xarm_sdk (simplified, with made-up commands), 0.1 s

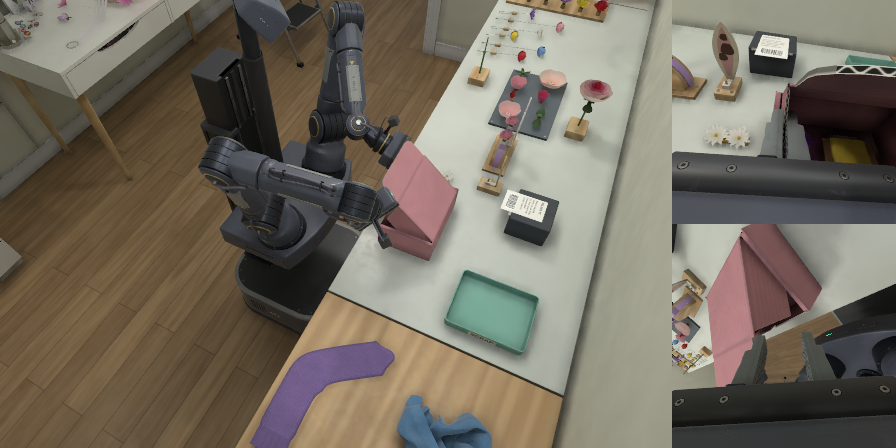R 411 -155 200, 2 56 -82, -58 -66 -47, 36. L 430 93 132, 93 2 -36, 4 -100 3, 2. Base. Camera 668 -806 1117, -30 50 -81, 88 46 -4
right.set_servo_cartesian([410.9, -155.3, 199.6, -150.2, 18.2, -31.0])
right.set_gripper_position(281)
left.set_servo_cartesian([430.4, 92.6, 132.3, 174.7, -68.6, 7.0])
left.set_gripper_position(18)
base.move(0.0, 0.0, 0.0)

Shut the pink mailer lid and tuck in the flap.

right.set_servo_cartesian([411.2, -147.7, 202.9, -137.2, 27.1, -27.0])
left.set_servo_cartesian([430.3, 92.6, 132.6, 174.3, -68.9, 7.4])
left.set_gripper_position(0)
